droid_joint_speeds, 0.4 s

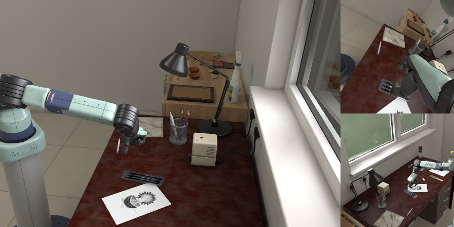R joints 10 65 64 62 -18 83 -82, 531 270 874, -12 -8 -99, -55 84 0, 21, tips 17 22 107, 17 72 107, 7 43 74, -10 40 65, -22 40 58. Camera 1476 -326 1620, -68 57 -47, 63 77 3

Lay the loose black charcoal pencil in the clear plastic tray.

[0.01, -0.01, 0.00, 0.00, 0.00, 0.00, 0.00, 0.78, 0.000, 0.000, 0.000, 0.000, 0.000, 0.000, 0.000, 0.000, 0.000, 0.000, 0.000, 0.000, 0.002, -0.002, 0.004]
